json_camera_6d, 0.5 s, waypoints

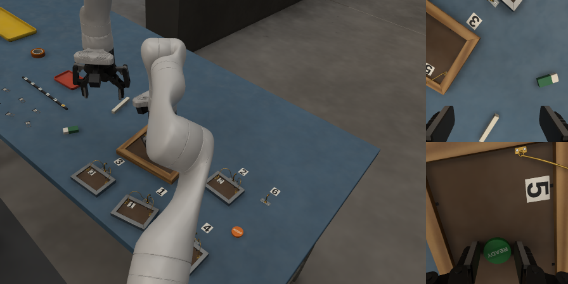R -148 18 1100, -11 73 67, 65 -46 60, 38. L -304 -133 1051, -11 73 67, -99 -4 -12, 85. Camera 807, 11 -73 -67
{"right": {"position": [-0.148, 0.018, 1.100], "rotation": [-0.753, -0.501, 0.428, 0.650, -0.460, 0.605], "gripper": 0.038}, "left": {"position": [-0.304, -0.133, 1.051], "rotation": [0.062, 0.680, -0.730, -0.992, -0.036, -0.118], "gripper": 0.085}}

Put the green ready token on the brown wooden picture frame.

{"right": {"position": [-0.145, 0.002, 1.085], "rotation": [-0.753, -0.501, 0.427, 0.650, -0.460, 0.605], "gripper": 0.045}, "left": {"position": [-0.304, -0.133, 1.051], "rotation": [0.062, 0.680, -0.730, -0.992, -0.036, -0.118], "gripper": 0.085}}
